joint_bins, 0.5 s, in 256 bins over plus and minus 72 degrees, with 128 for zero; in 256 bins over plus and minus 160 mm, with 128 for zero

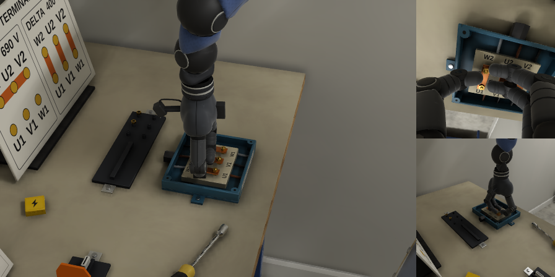R joints 122 24 -137 117 -52 15 -131, 663 -145 834, -4 -3 -100, 58 -81 0, 7, tips 0 -16 158, 15 14 160, -15 13 160. Torso joints 591. Base. Camera -25 680 1718, 50 -62 -60, -77 -64 2

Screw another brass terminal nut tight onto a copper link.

124 131 135 128 120 125 109 12 128 128 128 128 128 128 128 128 128 128 128 128 128
